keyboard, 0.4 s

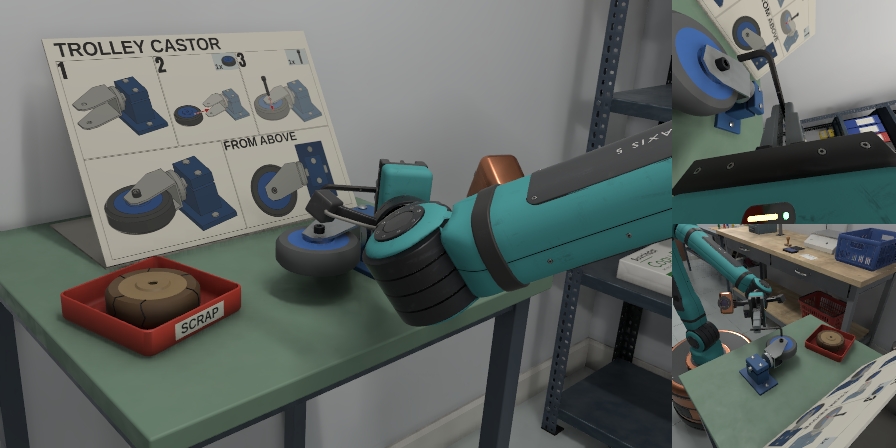R 66 241 777, -8 3 100, 5 -100 4, 6. Camera 1216, 1 34 94, 100 -4 0

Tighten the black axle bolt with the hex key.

> f1 x5
